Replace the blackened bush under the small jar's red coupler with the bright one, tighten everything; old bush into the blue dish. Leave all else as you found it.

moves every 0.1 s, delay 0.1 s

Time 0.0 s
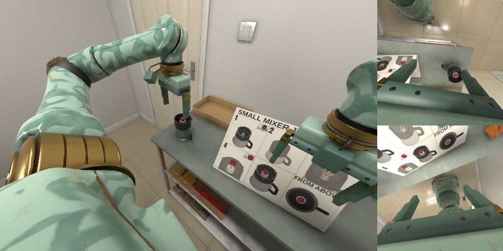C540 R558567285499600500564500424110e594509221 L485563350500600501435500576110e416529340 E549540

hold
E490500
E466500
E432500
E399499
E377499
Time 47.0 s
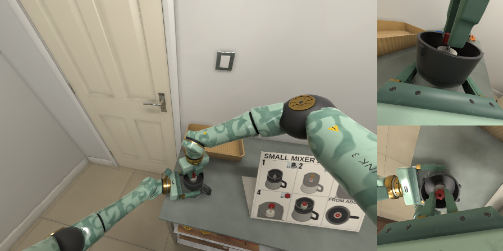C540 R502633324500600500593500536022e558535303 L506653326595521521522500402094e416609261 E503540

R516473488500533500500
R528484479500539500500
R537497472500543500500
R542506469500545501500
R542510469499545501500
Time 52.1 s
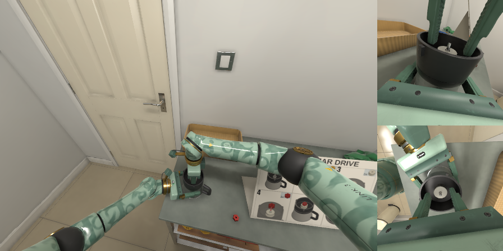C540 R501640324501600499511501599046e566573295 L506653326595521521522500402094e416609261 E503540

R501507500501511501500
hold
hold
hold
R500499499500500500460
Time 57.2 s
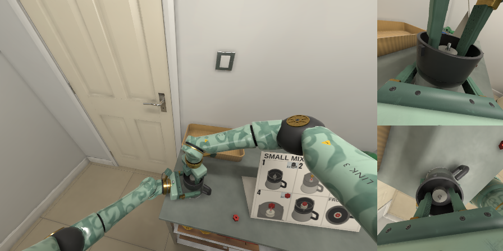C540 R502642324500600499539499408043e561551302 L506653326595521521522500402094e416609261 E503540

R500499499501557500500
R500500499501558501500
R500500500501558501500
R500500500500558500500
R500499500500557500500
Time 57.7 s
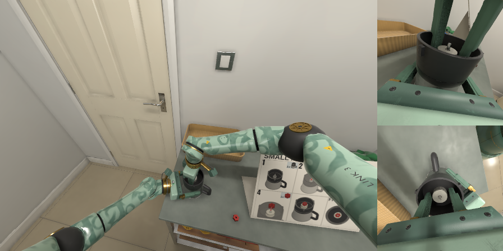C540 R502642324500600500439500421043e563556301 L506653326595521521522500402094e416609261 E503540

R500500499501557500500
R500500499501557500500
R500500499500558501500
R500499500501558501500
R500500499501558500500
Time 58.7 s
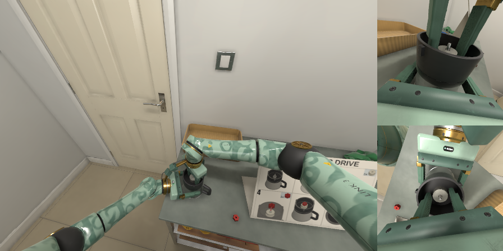C540 R502642324500600500461500592043e566569296 L506653326595521521522500402094e416609261 E503540

R500499499501552501500
R500500500500533501500
R500500500500513500500
hold
hold
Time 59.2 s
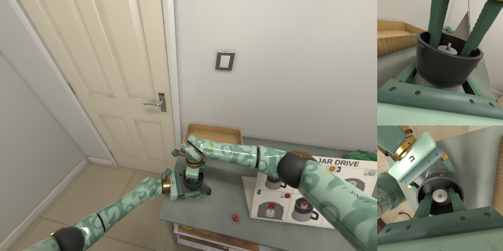C540 R502642324500600500522500598043e566573294 L506653326595521521522500402094e416609261 E503540

R500500499500499500460
R500500499500499500460
R500500499500500500467
hold
R500500499500496500500
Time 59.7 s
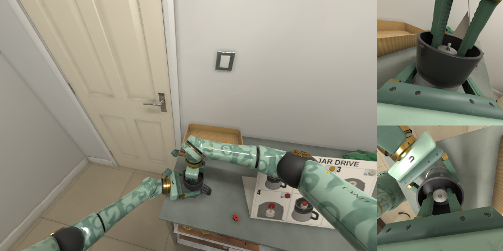C540 R502642324500600500521500598032e566573294 L506653326595521521522500402094e416609261 E503540

R500500499500477500500
R500500499500457500500
R500500499499446499500
R500500499499443499500
R500499499500442499500
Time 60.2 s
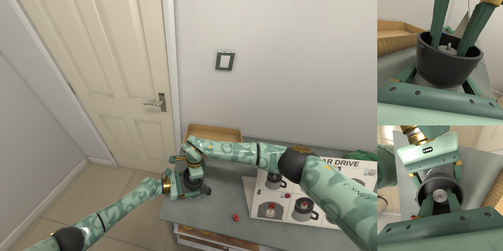C540 R502642324500600500451500587032e566568297 L506653326595521521522500402094e416609261 E503540

R500499499500442499500
R500500499499442499500
R500500499499442499500
R500500499500442499500
R500499499500442499500
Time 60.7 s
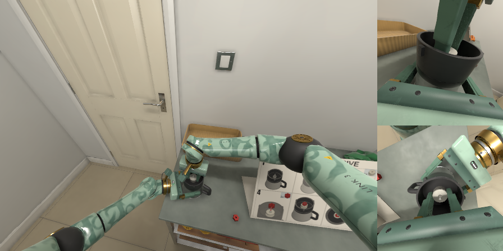C540 R501642324499600500401499511032e565560299 L506653326595521521522500402094e416609261 E503540

R501500499500442499500
R501500499500442499500
R501500499500442498500
R501500499500442498500e495492502
R501500499500443498500
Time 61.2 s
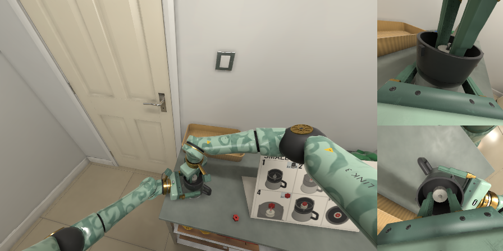C540 R501641324499600500441499419032e563555301 L506653326596520521522500402094e416609261 E503540

R501500499500443499500
R501500500500442499500
R501500500500442499500
R501500500500442499500
R500499499501442499500
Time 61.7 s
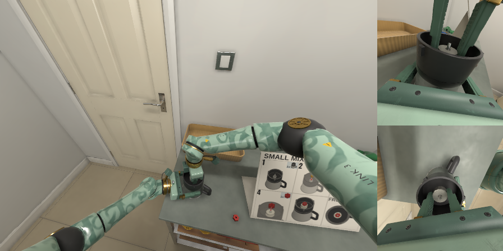C540 R502641324500600499549500413032e561550302 L506653326596521521522500402094e416609262 E503540

R501499499501442499500
R500499500500442499500
R500500500499443499500
R500499500500443499500
R500499499500443500500
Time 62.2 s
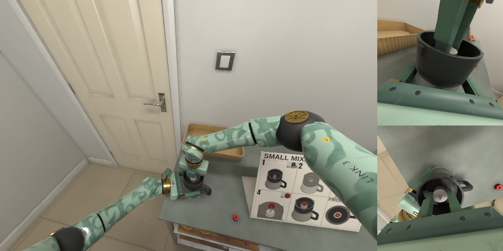C540 R502641324500600500600500499032e558546303 L506653326595521521522500402094e416609261 E503540

R500499499500447499500
R500499499500466499500
R500500499500487499510
hold
hold
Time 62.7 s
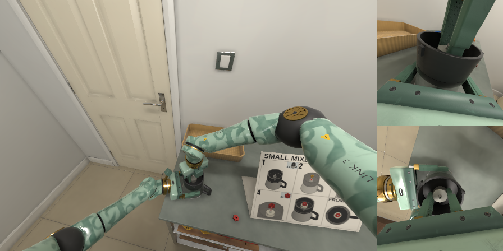C540 R502641324500600500588500548043e557544303 L506653326595521522522500402094e416609261 E503540

hold
R500499500500504500500
R500499500500523500500
R500499500500543501500
R500499500500554501500
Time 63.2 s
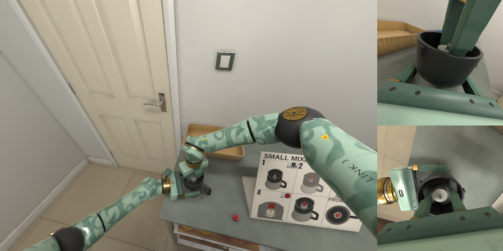C540 R502641324500600500596500528042e558545303 L506653326595521521522500402094e416609261 E503540

R501500499500557500500
R501500500501558500500
R500500500501558500500
R500500499501558501500
R500499499500558501500
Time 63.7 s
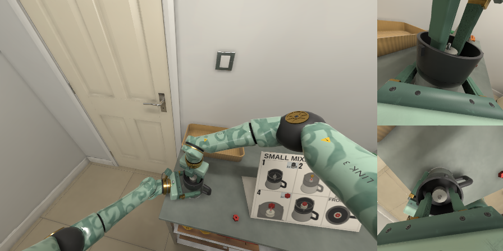C540 R502641324500600500565500424042e560548302 L506653326595521521522500402094e416609261 E503540

R500499499500558501500e505511499
R500500500501558500500
R500500499501558500500
R500499500501558500500
R500500499500558501500
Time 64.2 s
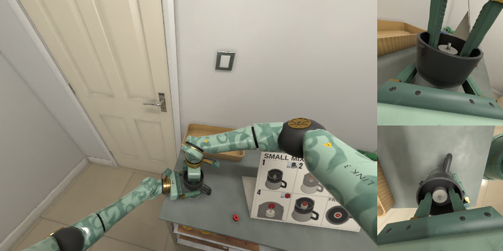C540 R502641324500600500477500403042e562553301 L506653326595521521522500402094e416609261 E503540

R500500500500558501500
R500500499501557500500
R500499500501557500500
R500500499501558500500
R500500500500558500500
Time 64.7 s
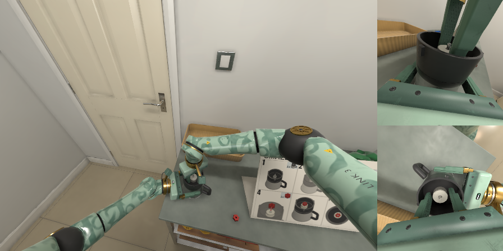C540 R502641324500600500402500481042e564559300 L506653326595521521522500402094e416609261 E503540

R500500499500557501500
R500499500501557501500
R500500499501558500500
R500500499500558500500
R500500500500558500500
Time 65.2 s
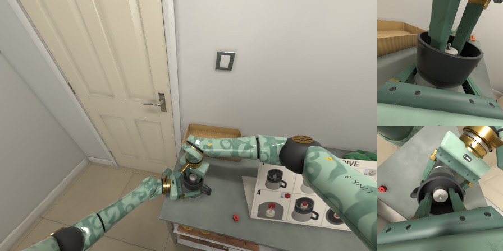C540 R502641324500600500427500568042e566566298 L506653326595521521522500402094e416609261 E503540

R500499500501558500500
R500500499501557500500e501518492
R500500499500552501500
R500500500500533500500
R500500500500513500500
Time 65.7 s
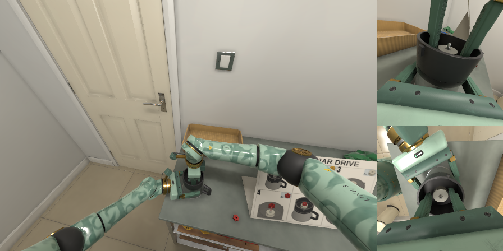C540 R502641324500600500516500599042e566573294 L506653326595521521522500402094e416609261 E503540

hold
hold
R500499499500499500460
R500499499500499500460
R500499499500500500467
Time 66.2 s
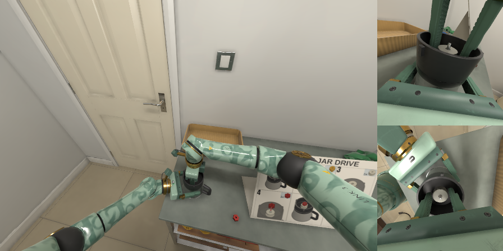C540 R502641324500600500521500598033e566573294 L506653326595521521522500402094e416609261 E503540

hold
R500499499500496500500
R500499499500477500500
R500499499500457499500
R500499499500446499500
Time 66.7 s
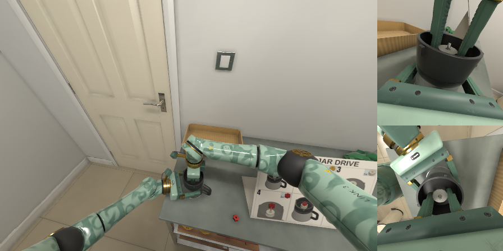C540 R502641324500600500490500599033e566571295 L506653326595521521522500402094e416609261 E503540

R500499499500443499500
R500499499499442499500
R500499499499442499500
R500499499500442499500
R500499499500442499500
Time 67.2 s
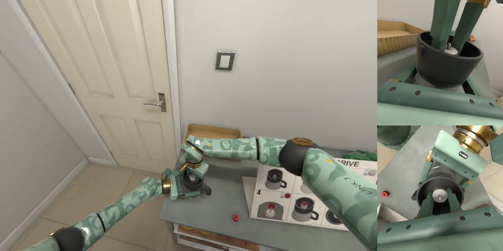C540 R502641324500600500409500541033e566563298 L506653326595521521522500402094e416609261 E503540

R500499499500442499500
R501499499500442499500
R501499499500442499500
R501499499500442499500
R501499499500442498500
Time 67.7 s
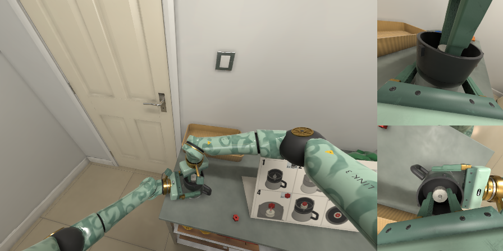C540 R502641324499600500419499442033e564557300 L506653326595521521522501402094e416609261 E503540

R501499499500443498500
R501499499500443498500
R501499499500442499500
R501499500500442499500
R500499500500442499500
